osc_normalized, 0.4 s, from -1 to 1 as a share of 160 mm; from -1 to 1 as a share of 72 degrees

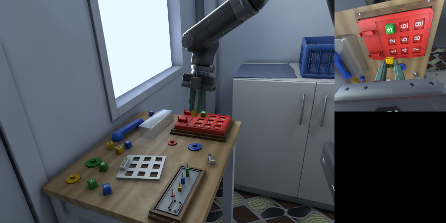R 575 -116 95, 13 23 -97, -99 14 -9, 18. Camera 372 647 430, 35 -85 -39, -94 -34 -8

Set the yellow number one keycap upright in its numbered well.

[-0.032, -0.032, -0.076, 0.003, -0.001, 0.035, 0.78]
